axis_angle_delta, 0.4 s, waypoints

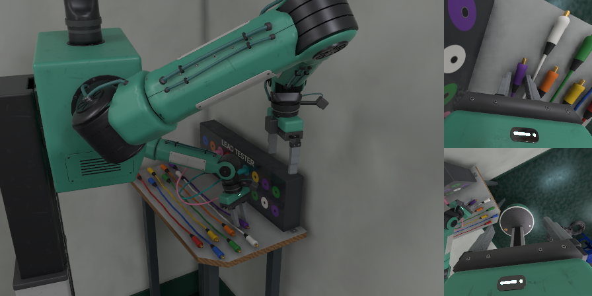R 489 -108 1220, 0 0 -100, 0 -100 0, 110. L 508 228 816, 17 -16 -97, -89 -45 -8, 30. Base. Camera 20 -1059 1738, 28 86 -42, 95 -31 0

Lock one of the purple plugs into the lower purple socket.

right position: 0.0 0.0 0.0
left position: 0.0 0.0 0.0; rotation: -0.02 -0.78 0.62 0.1; gripper: 0.1
base: 0.0 0.0 0.0
